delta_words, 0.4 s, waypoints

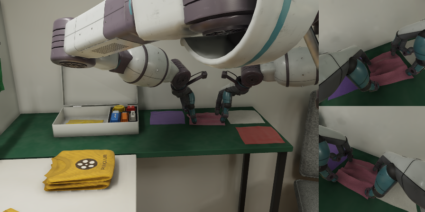R 258 497 1233, -27 96 -8, -7 7 100, 48, tips 21 14 153, 20 109 153, 8 54 93. L 136 496 1223, 28 96 -5, 7 -7 -99, 47, tips 21 -14 153, 21 -108 154, 8 -55 92. Base. Camera 519, 0 35 94, 100 1 0

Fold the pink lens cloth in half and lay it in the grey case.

R left 1 down 1 away 11 tipnear 1 close 5t500500500i501491502m500501500 L left 1 down 2 away 11 tipnear 1 open 1t500500500i500500500m500500500 B500500500
